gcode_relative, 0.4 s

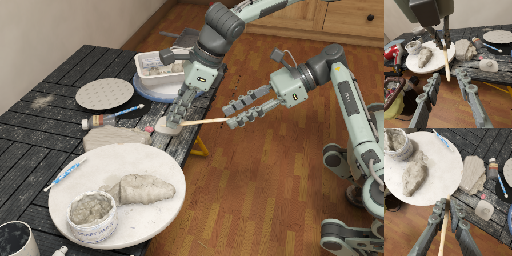R 705 189 473, 40 15 -90, 35 -94 0, 11. L 578 134 468, 80 36 -48, 41 -91 0, 37. Camera 475 809 972, 23 -75 -63, -96 -28 -1

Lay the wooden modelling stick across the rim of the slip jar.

T1 G91 G1 X0.0 Y0.0 Z0.0 A0.0 B0.0 C0.0 S7.0
T2 G91 G1 X10.2 Y4.5 Z-5.8 A-0.4 B-0.2 C0.5 S36.9
